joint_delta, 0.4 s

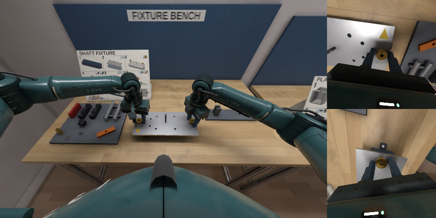R joints 62 34 -68 102 -112 100 127, 452 -137 57, 1 0 -100, -91 -41 -1, 38. L joints 87 33 -99 99 -94 80 -120, 454 117 58, 0 0 -100, 12 99 0, 38. Torso joints 426. Base. Head 0 46. Camera 110 0 491, 70 0 -72, 0 -100 0

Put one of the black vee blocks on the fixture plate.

R594552482545581522461500 L538578518538494512624500 B500500500 E500500
